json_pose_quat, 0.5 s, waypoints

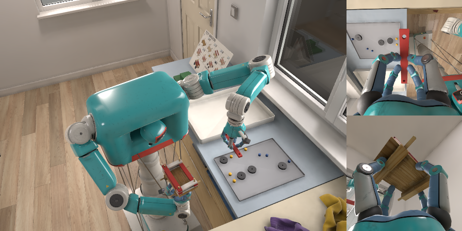R 385 0 303, -1 0 100, 100 0 1, 93, tips 0 -53 123, 39 0 123, 0 53 123, -41 0 124. L 373 259 355, 1 0 -100, 58 -81 1, 22, tips 0 17 122, 18 0 123, 0 -18 122, -17 0 122. Base. Camera 919 -254 1203, -66 31 -68, 48 88 -6
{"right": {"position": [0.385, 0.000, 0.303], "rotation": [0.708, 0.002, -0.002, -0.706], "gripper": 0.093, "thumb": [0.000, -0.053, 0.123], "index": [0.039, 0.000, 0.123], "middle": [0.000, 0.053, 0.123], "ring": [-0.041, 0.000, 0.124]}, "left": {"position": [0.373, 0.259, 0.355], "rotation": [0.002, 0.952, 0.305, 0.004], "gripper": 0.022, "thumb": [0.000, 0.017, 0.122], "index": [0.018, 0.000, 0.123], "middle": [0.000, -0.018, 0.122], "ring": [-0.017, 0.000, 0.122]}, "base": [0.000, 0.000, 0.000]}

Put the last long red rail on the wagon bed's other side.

{"right": {"position": [0.384, 0.000, 0.303], "gripper": 0.078, "thumb": [0.000, -0.014, 0.115], "index": [-0.010, 0.006, 0.092], "middle": [0.000, -0.002, 0.102], "ring": [0.009, 0.006, 0.094]}, "left": {"position": [0.372, 0.120, 0.402], "rotation": [0.005, 0.935, 0.355, 0.004], "gripper": 0.007, "thumb": [0.000, 0.009, 0.119], "index": [0.006, 0.000, 0.117], "middle": [0.000, -0.006, 0.117], "ring": [-0.006, 0.000, 0.117]}}
